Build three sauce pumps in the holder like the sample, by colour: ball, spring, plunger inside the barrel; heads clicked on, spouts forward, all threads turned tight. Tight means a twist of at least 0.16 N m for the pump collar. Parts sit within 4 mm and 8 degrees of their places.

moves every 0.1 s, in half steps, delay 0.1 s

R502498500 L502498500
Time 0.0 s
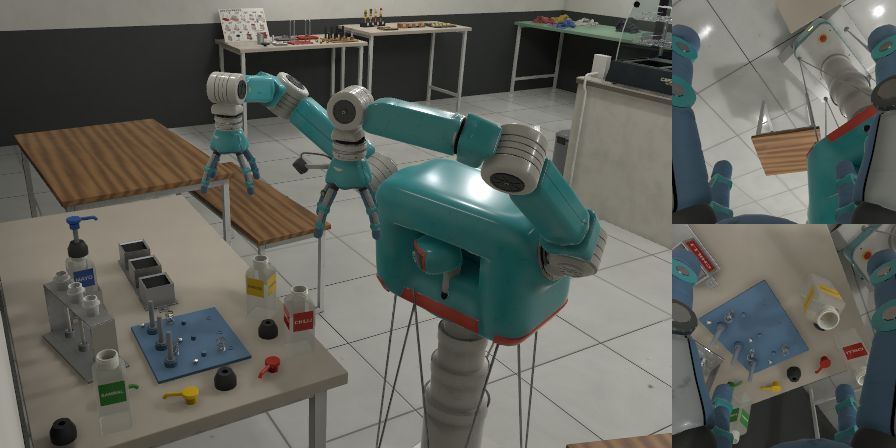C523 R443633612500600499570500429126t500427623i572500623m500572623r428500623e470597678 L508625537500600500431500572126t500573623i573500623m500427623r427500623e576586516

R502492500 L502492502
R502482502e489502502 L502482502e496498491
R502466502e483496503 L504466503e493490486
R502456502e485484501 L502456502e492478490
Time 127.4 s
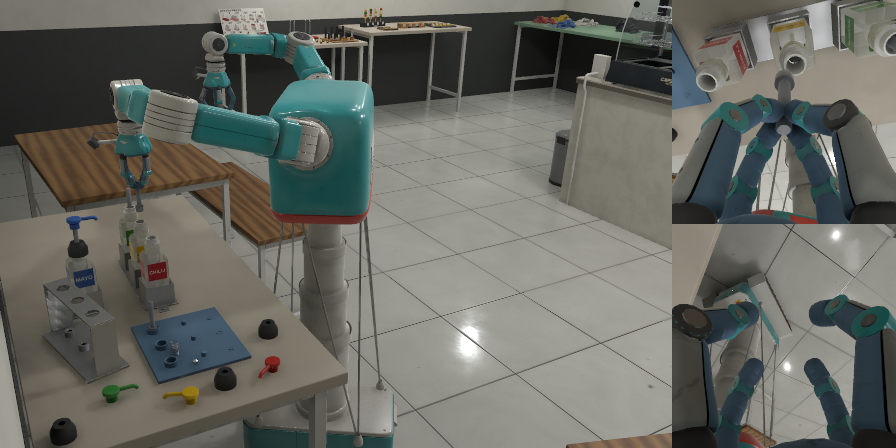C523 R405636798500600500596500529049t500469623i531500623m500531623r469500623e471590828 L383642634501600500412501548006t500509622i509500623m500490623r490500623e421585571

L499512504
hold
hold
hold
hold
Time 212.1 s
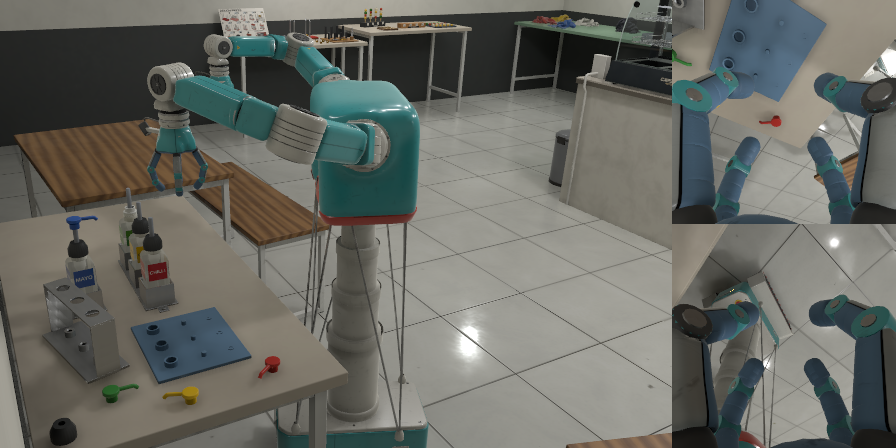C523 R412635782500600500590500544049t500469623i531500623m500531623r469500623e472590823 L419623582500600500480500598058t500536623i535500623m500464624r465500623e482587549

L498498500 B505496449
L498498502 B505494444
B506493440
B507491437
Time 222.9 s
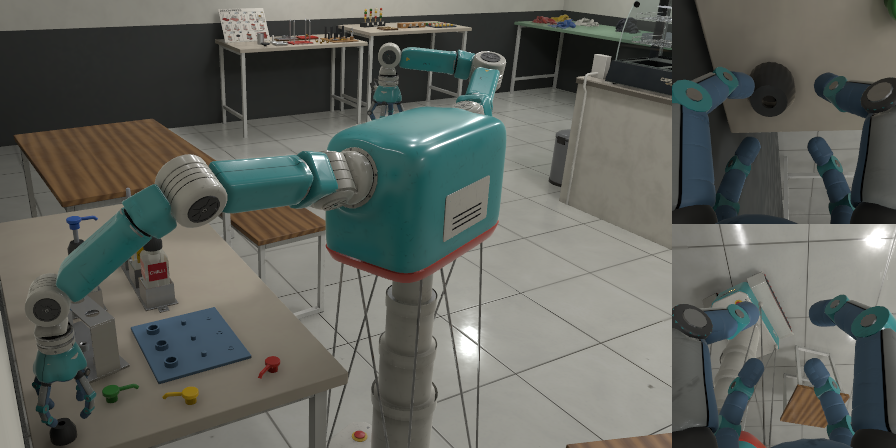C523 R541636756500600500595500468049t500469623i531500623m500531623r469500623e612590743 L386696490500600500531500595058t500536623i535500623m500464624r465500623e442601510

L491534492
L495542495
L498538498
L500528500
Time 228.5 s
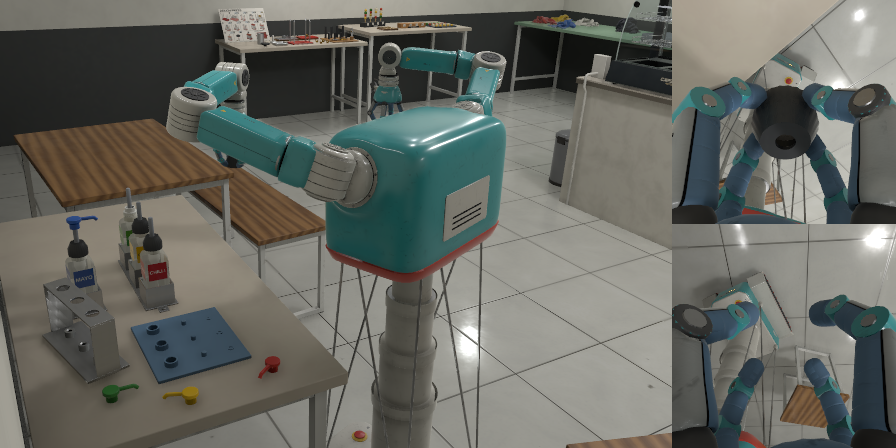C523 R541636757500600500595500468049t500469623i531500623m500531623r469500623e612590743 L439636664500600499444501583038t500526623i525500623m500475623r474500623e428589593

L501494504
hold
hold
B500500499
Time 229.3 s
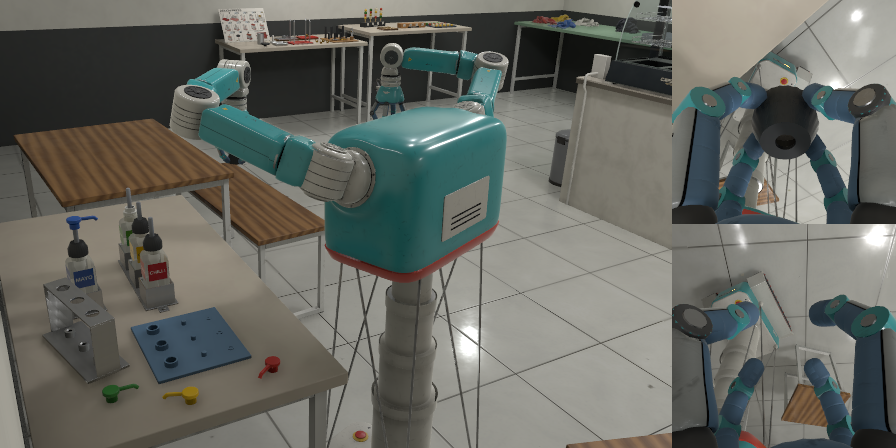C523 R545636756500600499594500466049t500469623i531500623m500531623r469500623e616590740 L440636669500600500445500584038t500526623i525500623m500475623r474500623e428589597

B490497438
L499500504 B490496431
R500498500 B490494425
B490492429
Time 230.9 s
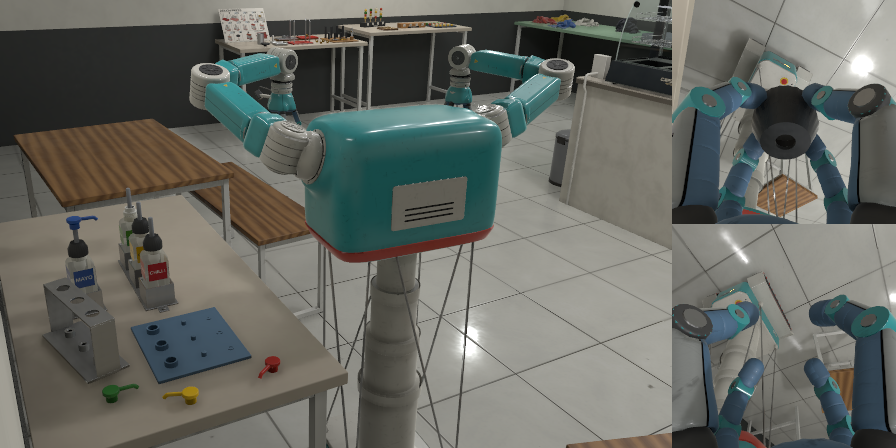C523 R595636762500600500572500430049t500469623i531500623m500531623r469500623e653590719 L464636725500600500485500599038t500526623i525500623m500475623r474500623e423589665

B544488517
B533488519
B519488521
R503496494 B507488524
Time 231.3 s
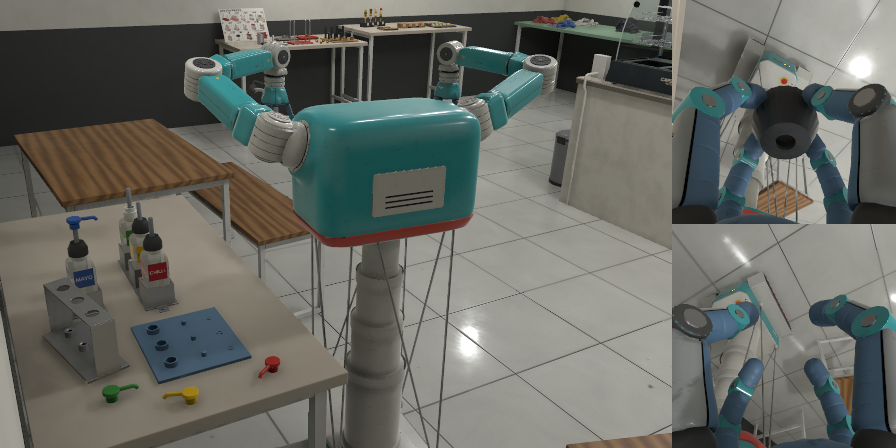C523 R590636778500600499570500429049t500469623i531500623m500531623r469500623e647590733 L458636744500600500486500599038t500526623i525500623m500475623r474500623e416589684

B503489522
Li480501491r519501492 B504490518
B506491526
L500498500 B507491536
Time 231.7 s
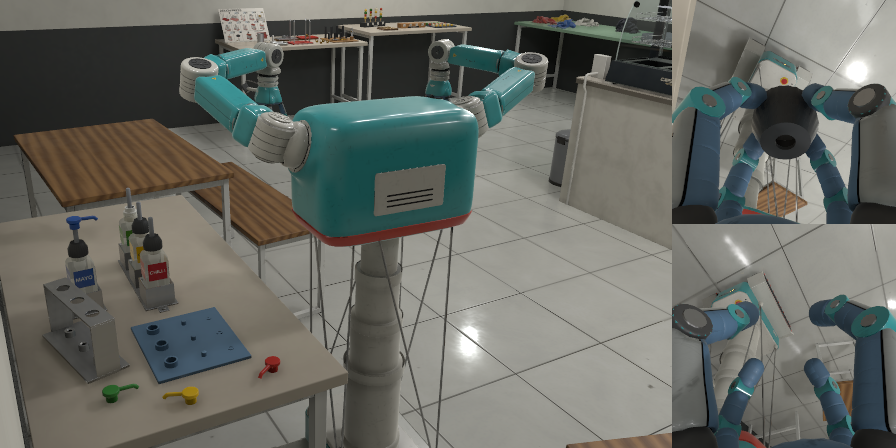C523 R583636783500600500574500433049t500469623i531500623m500531623r469500623e642590741 L453635742500600500482500598038t500526623i525500623m500475623r474500623e414589681

R496496497 B509492544
L498496498 B510494551
L500498500 B512495560
R496498501 Le500492498 B514497566
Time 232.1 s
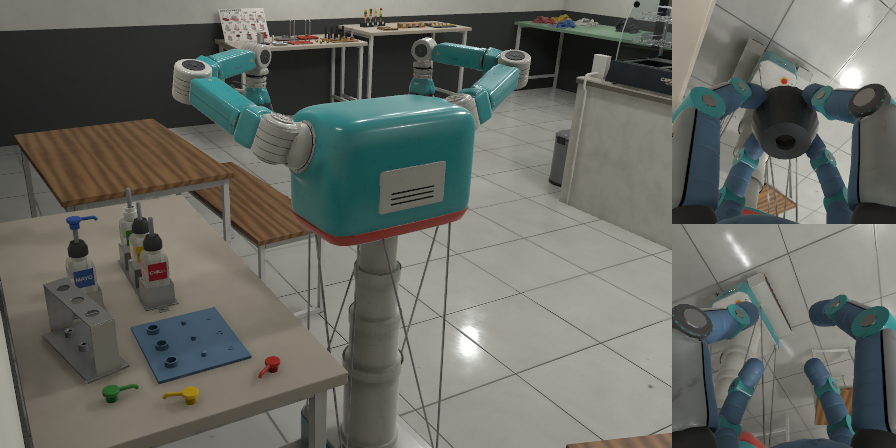C523 R568636791500600500580500440049t500469623i531500623m500531623r469500623e631590756 L443635737500600500472500596038t500526623i525500623m500475623r474500623e411589672

L498498498 B515499572
L498498500500498500500i480501491r519501492 B516501577
Li480501491r519501492 B518503577
L498498500i480501491r519501492 B519506578
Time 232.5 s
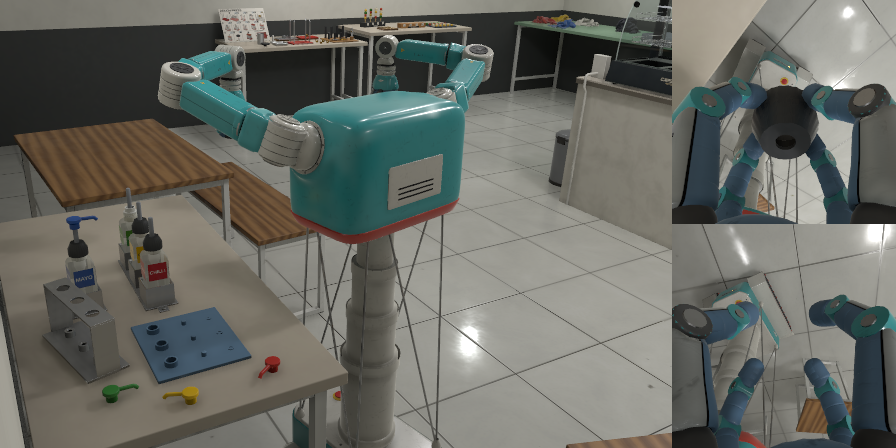C523 R538636801500600500590500457049t500469623i531500623m500531623r469500623e607590779 L426635724500600500453500588038t500526623i525500623m500475623r474500623e406588654

Li480501491r519501492 B520508579
Li480501491r519501492 B520511574
Li480501491r519501492 B520513565
Li480501491r519501492 B520516559
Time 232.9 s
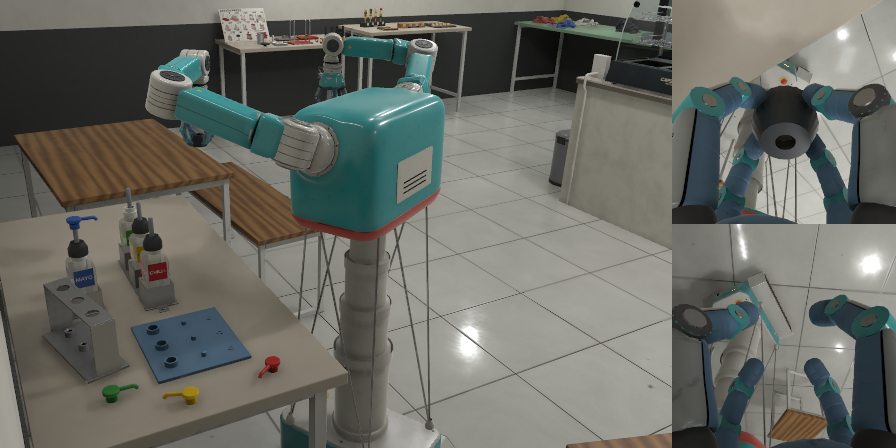C523 R493636806500600500599500483049t500469623i531500623m500531623r469500623e565590803 L406635700500600500431500572038t500526623i525500623m500475623r474500623e407588628

Li480501491r519501492 B521519560
Li480501491m499519492r519501492 B522521560
Li480501491r519501492 B522523560
Li480501491r519501492 B521525558
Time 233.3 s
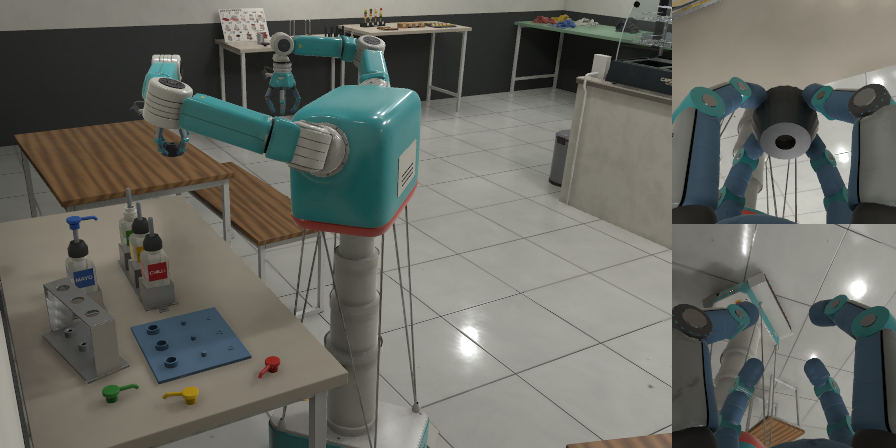C523 R453636800500600500600500507049t500469623i531500623m500531623r469500623e524590815 L394635677500600500416500553038t500526623i525500623m500475623r474500623e411588607

Li480501491r519501492 B521528554
R500498498 Li480501491r519501492 B520530551
Li480501491r519501492 B518532547
Li480501491r519501492 B516534543
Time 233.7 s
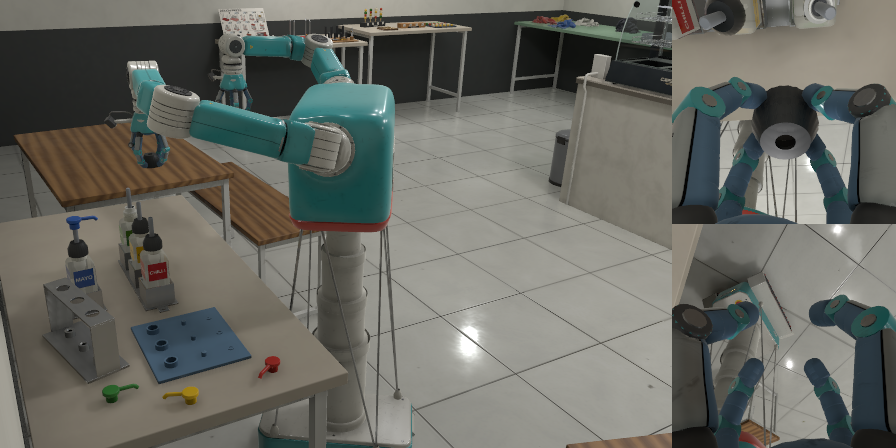C523 R416636786500600500595500530049t500469623i531500623m500531623r469500623e481590817 L386635653500600500406500533038t500526623i525500623m500475623r474500623e419588589

R502498500 Li480501491r519501492 B515536535
Li480501491r519501492 B513538530
Li480501491r519501492 B511540525
R502498500 Li480501491r519501492 B509542519
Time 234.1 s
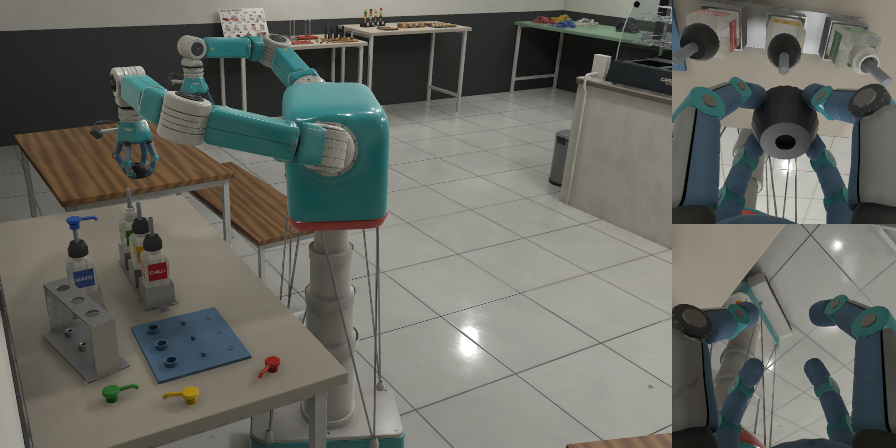C523 R389636770500600500589500546049t500469623i531500623m500531623r469500623e448590812 L383635634500600500401500516038t500526623i525500623m500475623r474500623e427588577

L502498500500502500500i480501491r519501492 B507543511
Li480501491r519501492 B505544503
R506496503 L504496503i480501491r519501492 B503546496
Li480501491r519501492 B500547489
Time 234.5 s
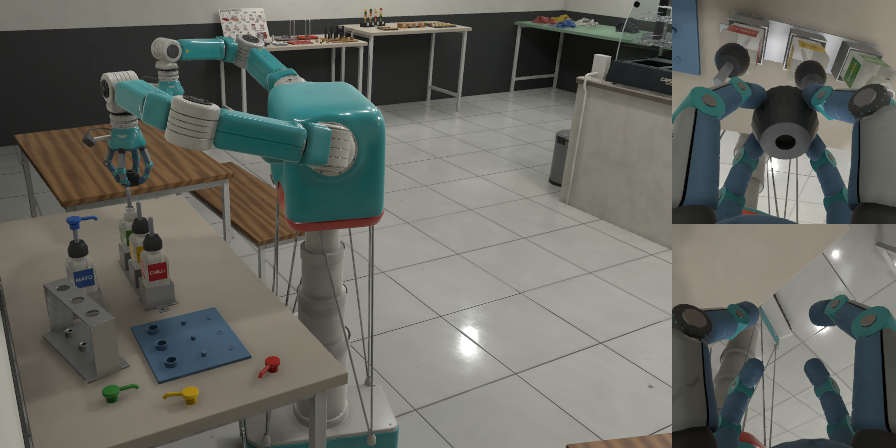C523 R375636759500600500584500555049t500469623i531500623m500531623r469500623e429590806 L383636623500600500400500506038t500526623i525500623m500475623r474500623e433588570

Lt500486493i480501491r519501492
Li480501491r519501492
Li480501491r519501492
L499498496t500486494i480501491m499519492r519501492
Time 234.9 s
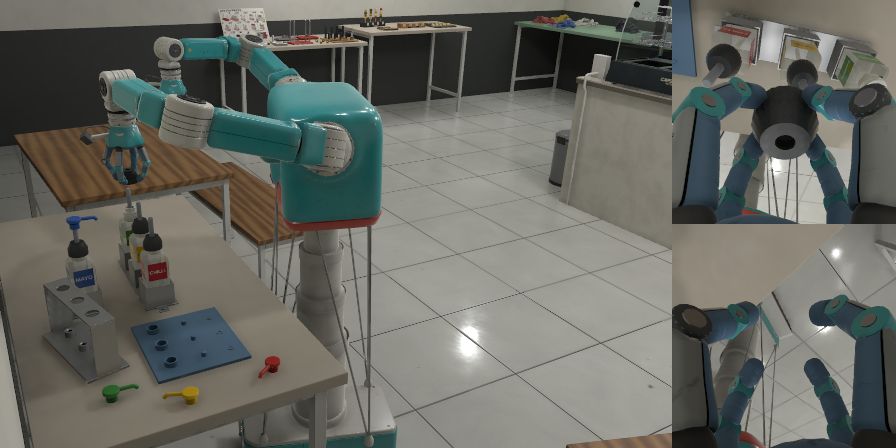C523 R377636762500600499585500553049t500469623i531500623m500531623r469500623e433590808 L381635626500600500400500509037t500526622i525500623m500475623r474500623e429588572

Li480501491m499519492r519501492
R502498500 Li480501491m499519492r519501492
Li480501491m499519492r519501492
Li480501491m499519492r519501492
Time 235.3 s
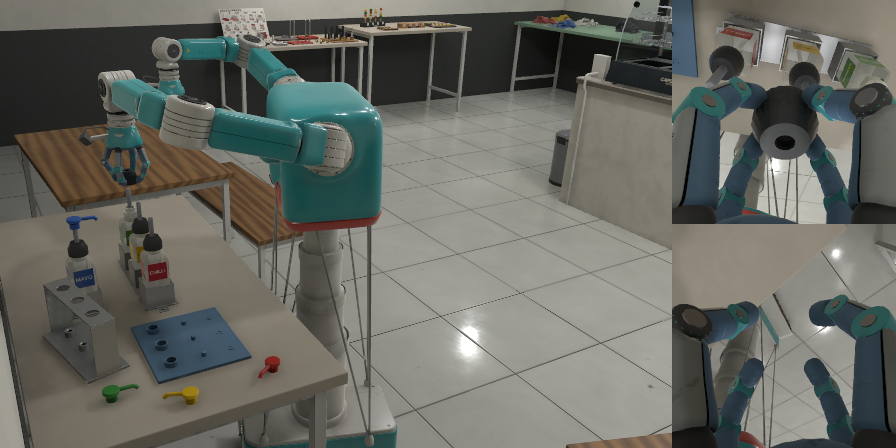C523 R376636761500600500585500553049t500469623i531500623m500531623r469500623e432590807 L381636625500600500400500508037t500526622i525500623m500475623r474500623e430588571

Li480501491m499519492r519501492
Li480501491m499519492r519501492
L502498502500496500500i480501491m499519492r519501492 B500500500
L500500510500484500500i480501491m499519492r519501492
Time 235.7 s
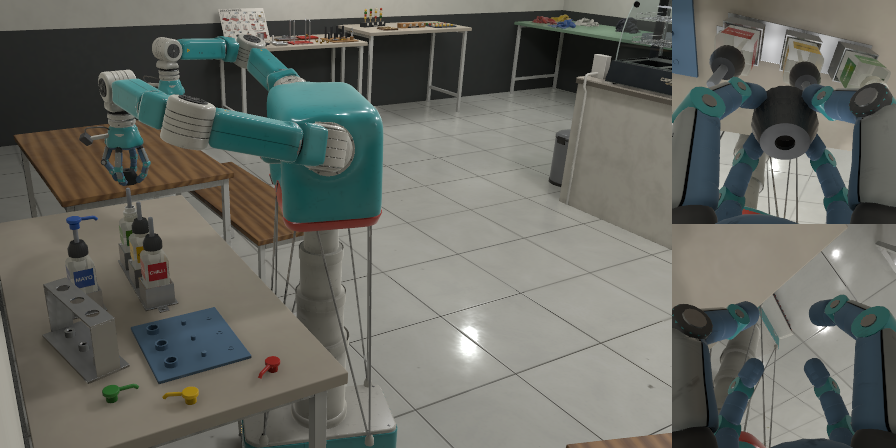C523 R376636761500600500585500553049t500469623i531500623m500531623r469500623e431590807 L381635625500600500400500508037t500526622i525500623m500475623r474500623e430588571

L491504523500468500500i480501491m499519492r519501492
R499498496 L491508533500446502500i480501491m499519492r519501492
L491508543500430502500i480501491m499519492r519501492
R504496501 L486510552500424502500i480501491m499519492r519501492
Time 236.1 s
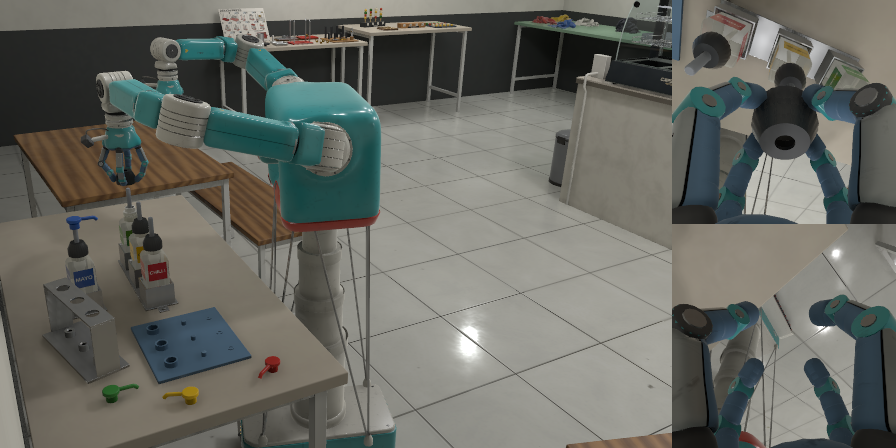C523 R375636760500600500585500553049t500469623i531500623m500531623r469500623e431590807 L379637629500600500401500484037t500526622i525500623m500475623r474500623e427588575

R502498502 L479512553500424500500i480501491m499519492r519501492
R501498504 L479514553500424500500i480501491m499519492r519501492
L483512554500424502500i480501491m499519492r519501492
L486510552500424502500i480501491m499519492r519501492
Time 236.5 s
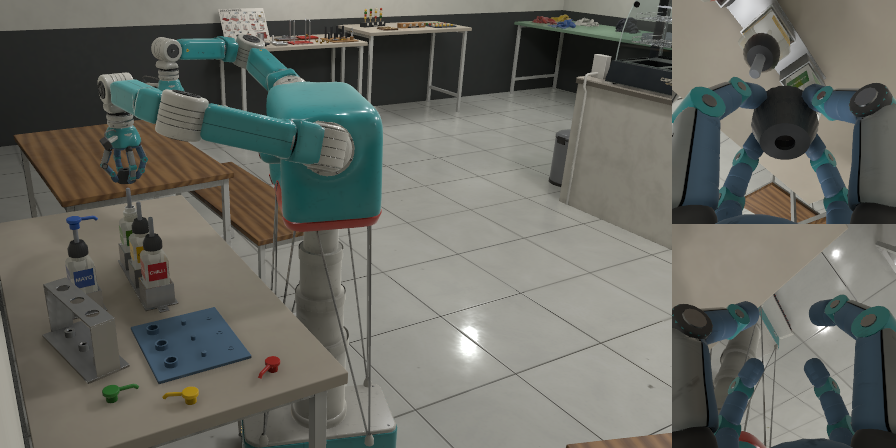C523 R376636761500600500585500553049t500469623i531500623m500531623r469500623e431590807 L375640640501600500425500433037t500526622i525500623m500475623r474500623e424588586

L484512550502424502500i480501491m499519492r519501492
L482512549502422502500i480501491m499519492r519501492
R502498498 L484512550500424502500i480501491m499519492r519501492
L486514548500428502500i480501491m499519492r519501492
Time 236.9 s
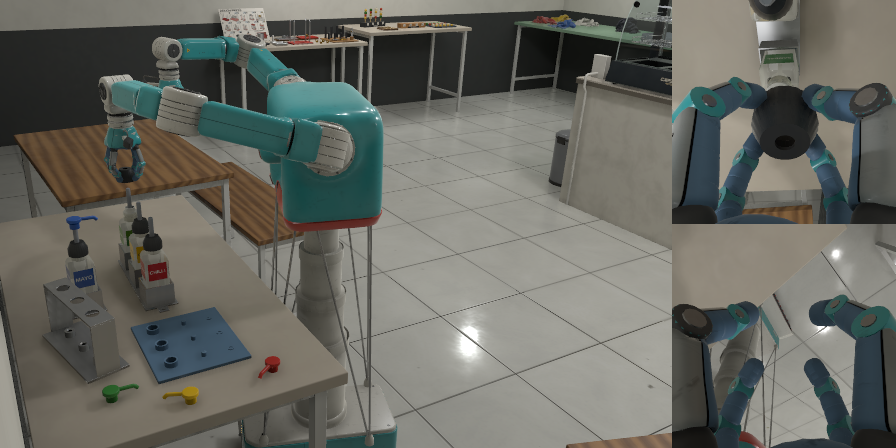C523 R376636761500600500585500553049t500469623i531500623m500531623r469500623e431590807 L372643651500600500474500403037t500526622i525500623m500475623r474500623e421589598

L488518538500440500500i480501491m499519492r519501492
L493520523502464500500i480501491m499519492r519501492
L498518510500486500500i480501491m499519492r519501492
L502508502500496500500i480501491m499519492r519501492
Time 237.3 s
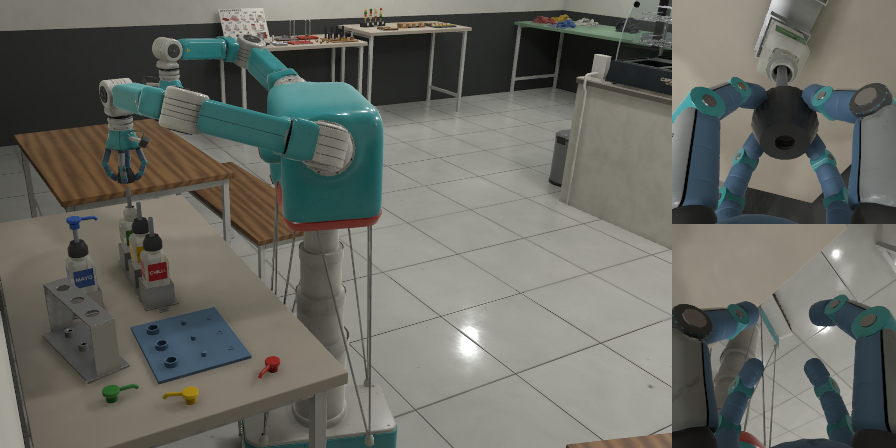C523 R376636761500600500585500553049t500469623i531500623m500531623r469500623e431590807 L369648659500600500516500401037t500526622i525500623m500475623r474500623e420591607

L502500500i480501491m499519493r519501492
Li480501491m499519493r519501492
Li480501491m499519492r519501492
L502500498i480501491m499519492r519501492
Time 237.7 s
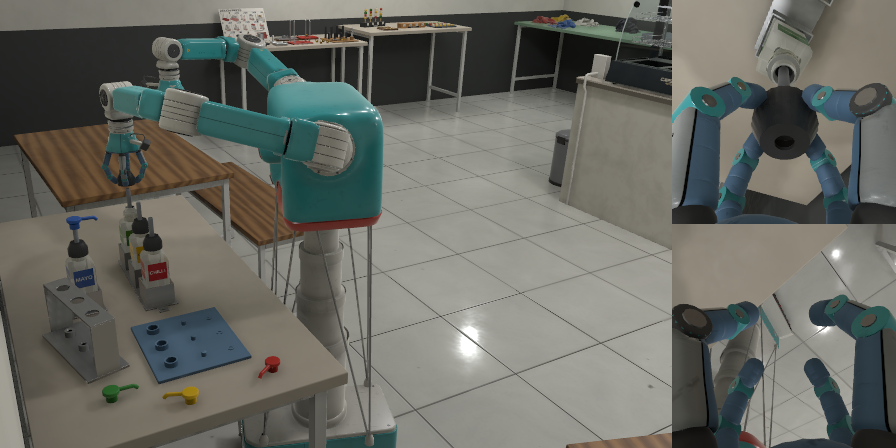C523 R376636761500600500585500553049t500469623i531500623m500531623r469500623e431590807 L369649660500600500518500402038t500526622i525500623m500475623r474500623e420592608

L504510501i480501491m499519492r519501492
L504522501i480501491m499519492r519501492
L504532501i480501491m499519492r519501492
L504534499i480501491m499519492r519501492
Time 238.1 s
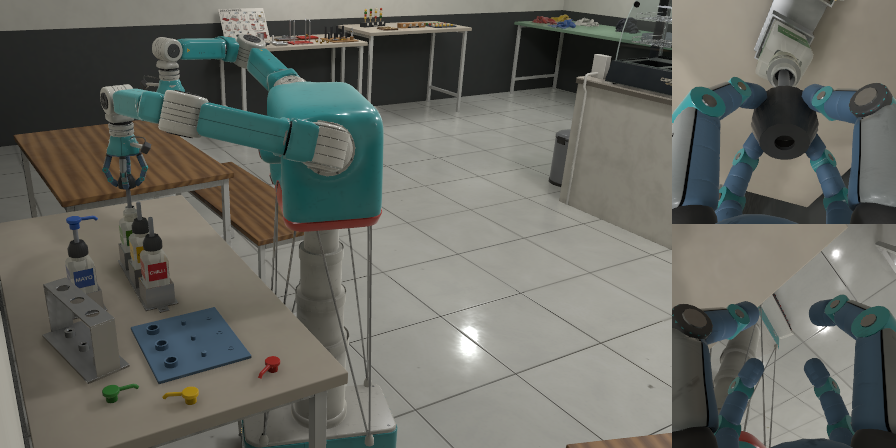C523 R376636761500600500585500553049t500469623i531500623m500531623r469500623e431590807 L369652660500600500518500402038t500526622i525500623m500475623r474500623e420594607

L504530499i480501491m499519492r519501492
L502530498i480501491m499519492r519501492
L502538500i480501491m499519492r519501492
L502544500i480501491m499519492r519501492
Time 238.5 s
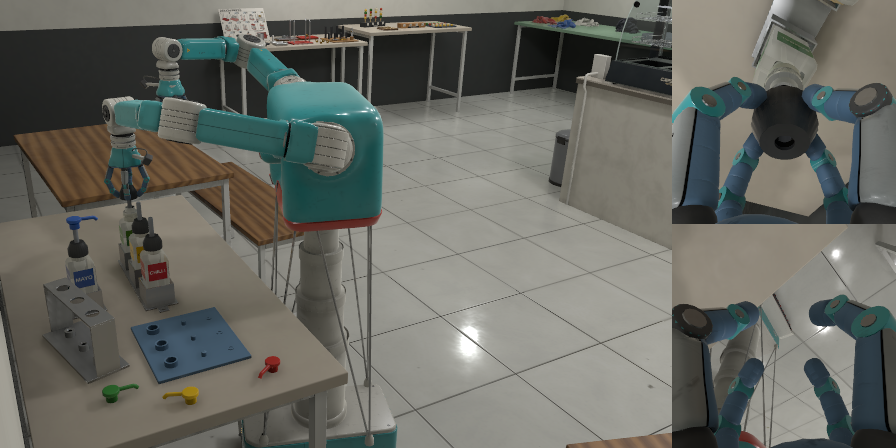C523 R376636761500600500585500553049t500469623i531500623m500531623r469500623e431590807 L369659659500600500518500402038t500526622i525500623m500475623r474500623e419597607

L502538500i480501491m499520492r519501492
L502528500i480501491m499520492r519501492
L502520500t500487495i480501491m499520492r519501492
L502514500i480501491m499519492r519501492
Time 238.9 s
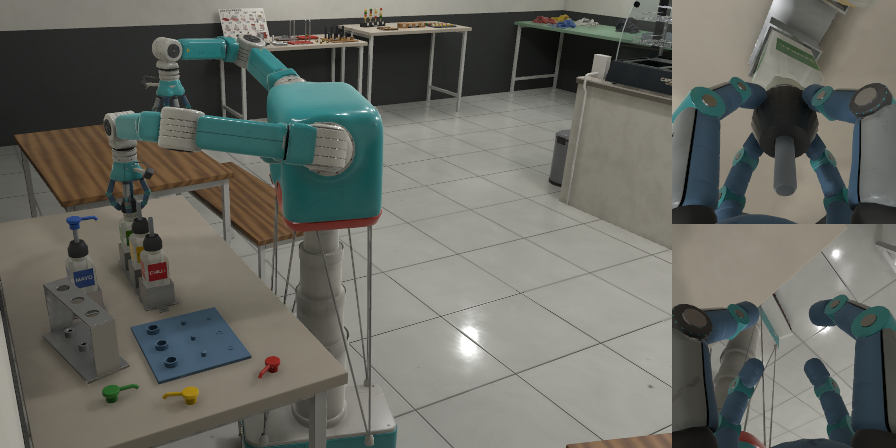C523 R376636761500600500585500553049t500469623i531500623m500531623r469500623e431590807 L369668659500600500518500402038t500526622i525500623m500475623r474500623e418602607

Li480501491m499519492r519501492
hold
hold
L500502500498528500500t500485494i479501490m499521491r521501491
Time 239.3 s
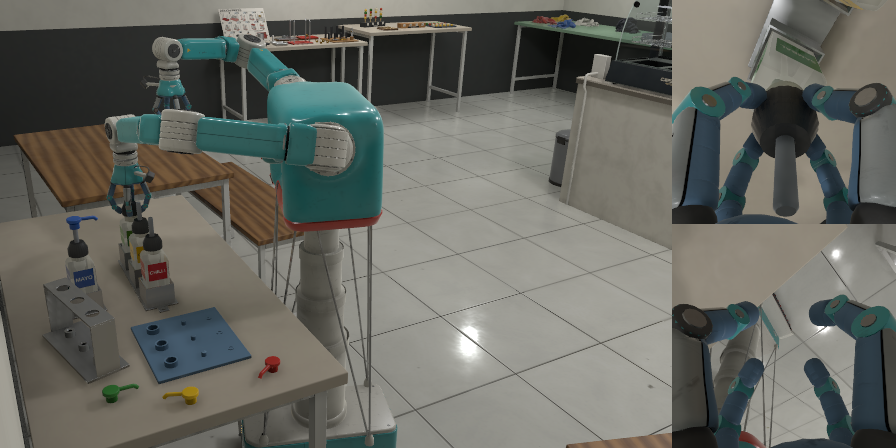C523 R376636761500600500585500553049t500469623i531500623m500531623r469500623e431590807 L370670660500600500518500402038t500526622i525500623m500475623r474500623e418603607

L500502498498560500500t500484493i477501489m499522490r522501490
L500502498500586500500i477501489m499522490r522501490
L500502498500602500500i477501489m499522490r522501490
L500500498498610500500
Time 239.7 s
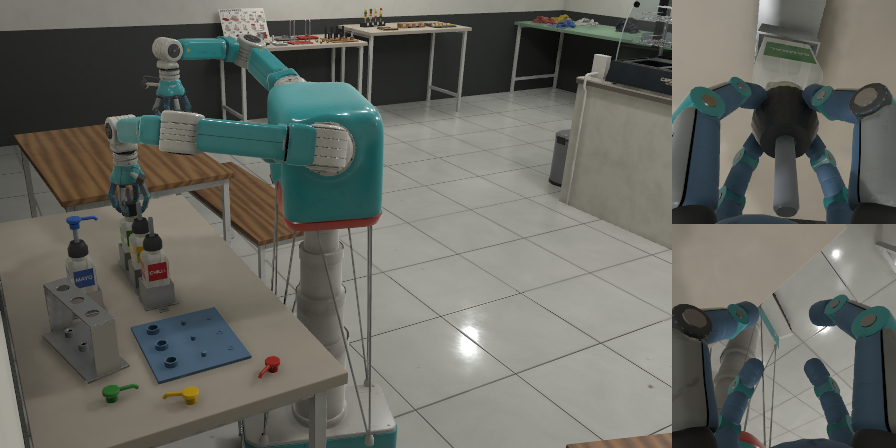C523 R376636761500600500585500553049t500469623i531500623m500531623r469500623e431590807 L370670660500600500480500402037t500526622i525500623m500475623r474500623e418604607

L498500500498612500500
L498502500498612498500
L500500500500612498500
L500500500500612500500
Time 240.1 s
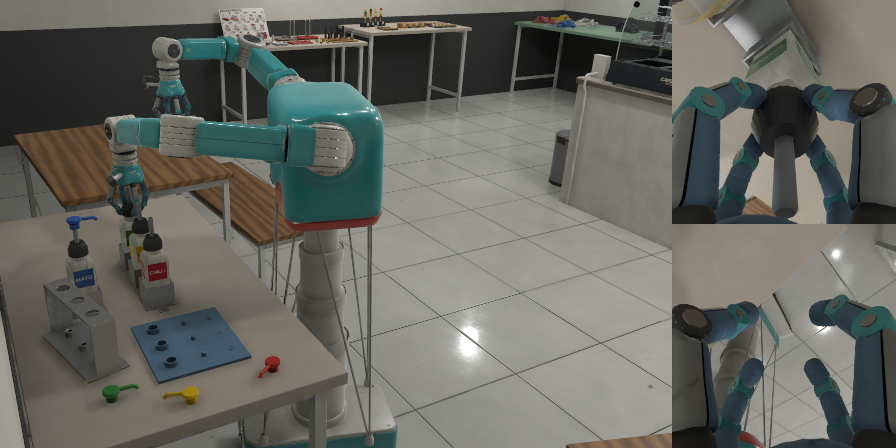C523 R376636761500600500585500553049t500469623i531500623m500531623r469500623e431590807 L369670660500600500415500447037t500526622i525500623m500475623r474500623e418605607

L500502500500610500500i477501489m499522490r522501490
L500500500498610500500i477501489m499522490r522501490
L500500500498610500500i477501489m499522490r522501490
L502500500500612500500i477501489m499522490r522501490
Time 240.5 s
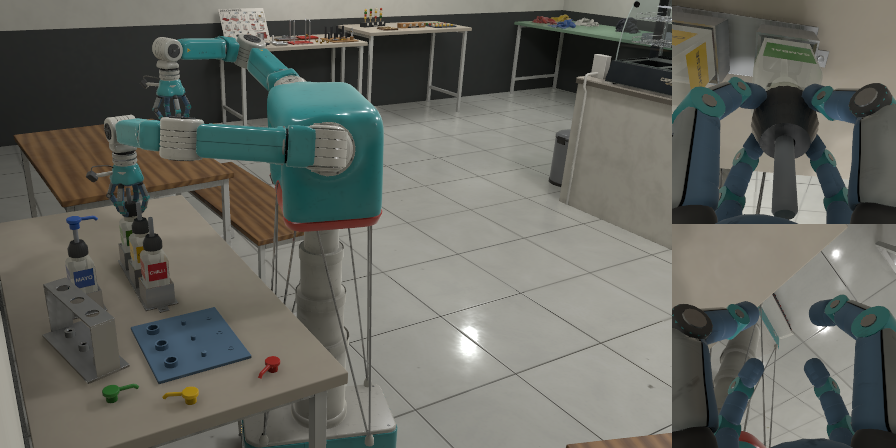C523 R376636761500600500585500553049t500469623i531500623m500531623r469500623e431590807 L369670660500600500403500525037t500526622i525500623m500475623r474500623e418607607

L502500500500610498500i477501489m499522490r522501490
L502500500500610498500i477501489m499522490r522501490
L502500502500612500500i477501489m499522490r522501490
L502500502500612500500i477501489m499522490r522501490
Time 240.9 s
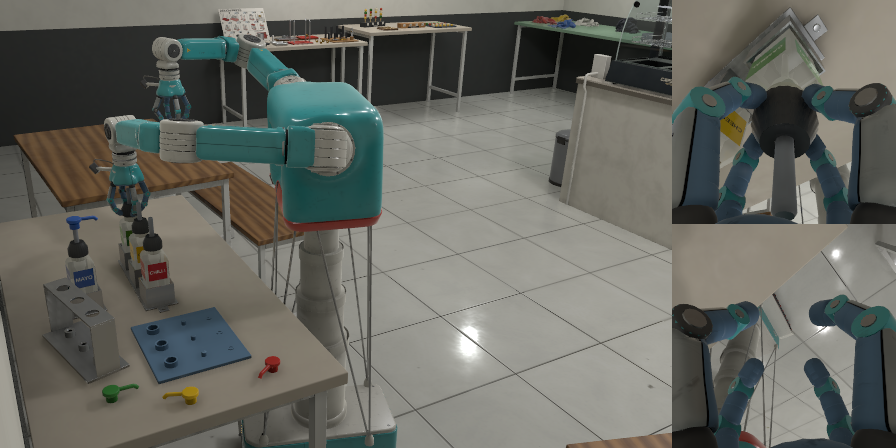C523 R376636761500600500585500553049t500469623i531500623m500531623r469500623e431590807 L369670660500600500452500588037t500526622i525500623m500475623r474500623e418608607

L502500502500610500500i477501489m499522490r522501490
L504500501500610498500i477501489m499522490r522501490
L504500501500612498500i477501489m499522490r522501490
L502500500500612500500i477501489m499522490r522501490
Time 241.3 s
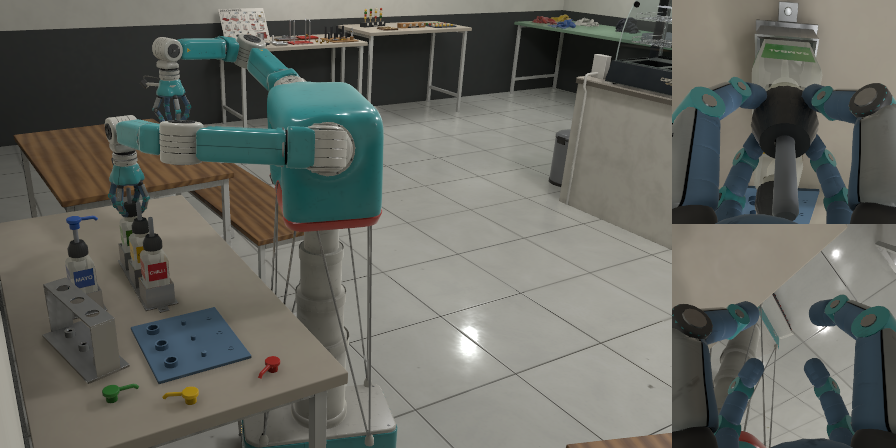C523 R376636761500600500585500553049t500469623i531500623m500531623r469500623e431590807 L369670660500600500531500595037t500526622i525500623m500475623r474500623e418609606

L504500501500612500500i477501489m499522490r522501490
L504500501498612498500i477501489m499522490r522501490
L504500501498612498500i477501489m499522490r522501490
L502500500500612498500i477501489m499522490r522501490
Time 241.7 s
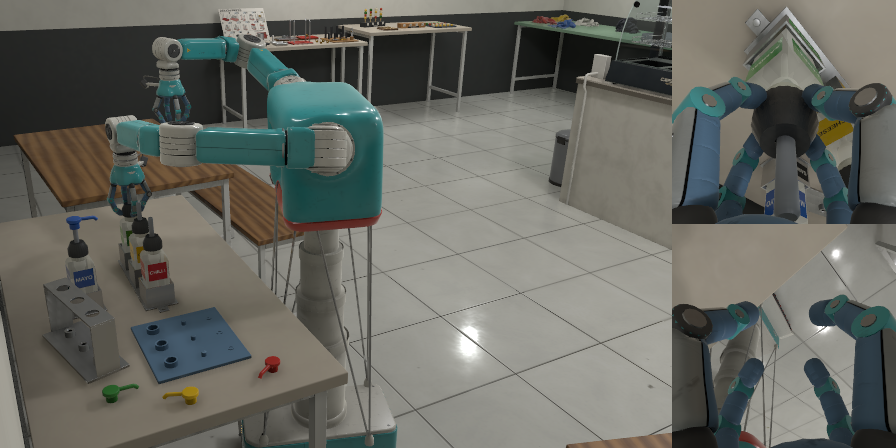C523 R376636761500600500585500553049t500469623i531500623m500531623r469500623e431590807 L369670660500600500590500543037t500526622i525500623m500475623r474500623e418609606

L502500498500608498500i477501489m499522490r522501490
L504500499500596500500i477501489m499522490r522501490
L504500501500576500500t500488495i482501492m499517493r517501493
L502500500498542498500t500496499i494500498m500506498r506500498
